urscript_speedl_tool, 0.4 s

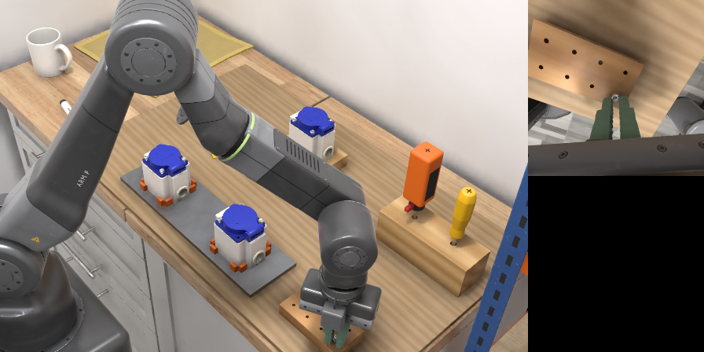R 120 934 663, 0 100 0, 94 0 -35, 8. Base. Camera 991, 1 67 74, 100 -1 0

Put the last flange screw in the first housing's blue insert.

speedl(in_tool([0.000, 0.001, -0.032, 0.00, 0.00, 0.00]), a=5)
rq_move(244)
set_base([0.000, 0.000, 0.000])
